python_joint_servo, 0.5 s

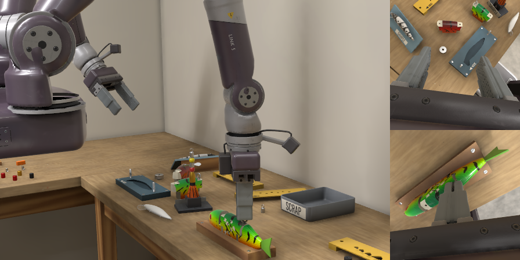R joints 12 38 30 100 1 12 -171, 400 -259 73, 0 1 -100, -39 -92 0, 2. L joints 53 27 31 99 55 55 26, 370 353 200, 41 -57 -71, -82 -58 -1, 71. Torso joints 858. Base. Camera -142 -1259 446, 40 90 -18, 91 -41 -3
right.servo_j([0.210, 0.660, 0.524, 1.752, 0.025, 0.209, -2.980])
right.gripper.move(0.002)
left.servo_j([0.931, 0.476, 0.546, 1.723, 0.962, 0.962, 0.454])
left.gripper.move(0.071)
torso.move(0.858)
base.move(0.000, 0.000, 0.000)

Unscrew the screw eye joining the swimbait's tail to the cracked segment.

right.servo_j([0.209, 0.662, 0.523, 1.751, 0.021, 0.210, -2.958])
right.gripper.move(0.022)
